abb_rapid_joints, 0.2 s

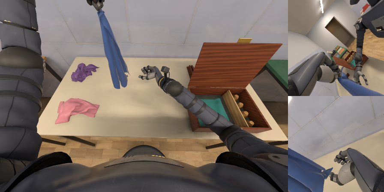R joints 26 30 -46 114 11 -40 107, 551 11 193, 26 90 -36, 96 -28 0, 39, tips 16 23 123, 21 76 125, 4 79 125, -12 80 122, -27 82 109. L joints 85 26 -27 65 117 -106 -54, 538 144 513, 2 -47 -88, 32 84 -44, 0, tips 18 -37 125, 21 -50 125, 6 -47 126, -13 -47 121, -28 -49 109. Torso joints 725. Base. Head 0 57. Camera 120 0 623, 54 0 -84, 0 -100 0
T_ROB_R: MoveAbsJ [26.4,29.5,-46.2,114.0,10.7,-39.6,107.3], vmax, fine, tool0;
T_ROB_R: g_MoveTo 39.5;
T_ROB_R: Set_thumb [15.9,23.2,123.4];
T_ROB_R: Set_index [20.5,75.9,124.8];
T_ROB_R: Set_middle [4.2,79.3,124.7];
T_ROB_R: Set_ring [-12.4,80.0,121.9];
T_ROB_R: Set_little [-27.4,81.6,109.2];
T_ROB_L: MoveAbsJ [84.8,26.3,-26.9,64.9,116.7,-106.3,-54.0], vmax, fine, tool0;
T_ROB_L: g_MoveTo 0.0;
T_ROB_L: Set_thumb [18.1,-37.2,125.4];
T_ROB_L: Set_index [20.5,-50.1,125.5];
T_ROB_L: Set_middle [6.3,-46.7,125.5];
T_ROB_L: Set_ring [-12.7,-47.3,121.1];
T_ROB_L: Set_little [-27.9,-49.1,109.3];
Set_torso [725.4];
Set_base [0.0,0.0,0.0];
Set_head [0.0,57.2];

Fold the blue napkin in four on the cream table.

T_ROB_R: MoveAbsJ [23.4,20.5,-44.8,113.2,-1.7,-46.3,110.6], vmax, fine, tool0;
T_ROB_R: g_MoveTo 41.5;
T_ROB_R: Set_thumb [14.9,16.2,124.4];
T_ROB_R: Set_index [20.5,77.9,125.8];
T_ROB_R: Set_middle [4.2,77.3,125.7];
T_ROB_R: Set_ring [-12.4,78.1,121.9];
T_ROB_R: Set_little [-27.4,81.2,109.2];
T_ROB_L: Set_thumb [19.1,-71.8,108.6];
T_ROB_L: Set_index [19.2,-31.8,117.5];
T_ROB_L: Set_middle [4.9,-38.4,121.0];
T_ROB_L: Set_ring [-12.7,-47.7,121.1];
T_ROB_L: Set_little [-27.8,-49.3,109.3];
